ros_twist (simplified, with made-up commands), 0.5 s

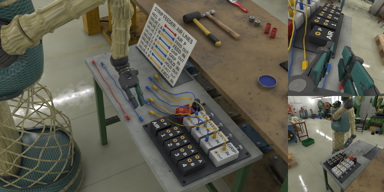R 613 -269 843, 27 -82 -51, -95 -32 0, 22. Base. Camera 431 -1490 2052, 12 72 -69, 99 -16 0

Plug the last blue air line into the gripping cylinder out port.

twist: {linear: {x: 0.006, y: 0.036, z: -0.090}, angular: {x: -0.39, y: -0.16, z: 0.02}}
gripper: {position: 0.022}
cmd_vel: {linear: {x: 0.000, y: 0.000}, angular: {z: 0.000}}
